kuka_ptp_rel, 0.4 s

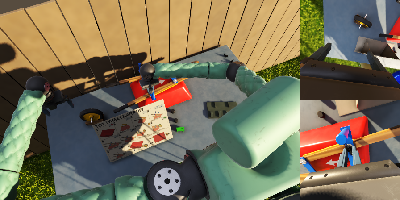R joints 57 16 -74 96 -122 98 72, 706 108 159, 1 -1 -100, -2 100 -1, 15. L joints 87 85 -85 111 90 -92 26, 628 602 403, 0 0 -100, 0 -100 0, 110. Torso joints 792. Base. Camera -5 283 1303, 49 -11 -87, -35 -93 -8

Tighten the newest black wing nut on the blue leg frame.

R: PTP_REL {A1 -0.09, A2 -0.02, A3 0.09, A4 -0.11, A5 0.03, A6 0.03, A7 0.39}
R: GRIP(34.0)
